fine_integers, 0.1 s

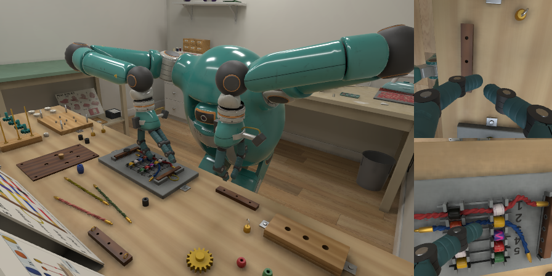R 380 -36 41, 0 14 -99, 0 99 14, 85, tips 0 -9 143, 12 82 143, -12 103 128. L 381 243 93, -7 0 -100, 100 0 -7, 48, tips 0 9 145, 12 -9 146, -12 -103 128. Base. Camera 851 517 434, -73 -54 -42, -60 80 4
38038,-3616,4111,77,31314,2202,8491,0,-911,14323,1151,8238,14270,-1152,10342,12802,38123,24304,9323,-21914,-21855,788,4810,0,925,14520,1152,-850,14627,-1151,-10341,12795,0,0,0

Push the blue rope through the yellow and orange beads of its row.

38484,-4797,5612,78,31309,2194,8550,0,-920,14363,1152,8218,14279,-1151,10369,12778,38135,24295,9318,-21916,-21855,785,4840,0,913,14521,1151,-839,14630,-1151,-10346,12788,6,-2,1
